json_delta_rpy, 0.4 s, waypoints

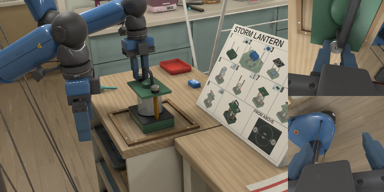R 312 -334 160, 1 0 -100, 0 -100 0, 94. L 470 10 142, 0 0 -100, -96 -29 0, 23. Base. Camera 404 -1067 539, 6 91 -40, 99 -10 -8

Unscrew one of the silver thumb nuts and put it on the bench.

{"right": {"position": {"x": -0.3, "y": 0.1, "z": -0.3}, "rotation": {"roll": 0.3, "pitch": 0.6, "yaw": -0.1}}, "left": {"position": {"x": -5.3, "y": -4.5, "z": 0.8}, "rotation": {"roll": 0.0, "pitch": 0.0, "yaw": 47.3}, "grip": 0.37}, "base": {"forward": 0.0, "left": 0.3, "turn_left": 0.0}}
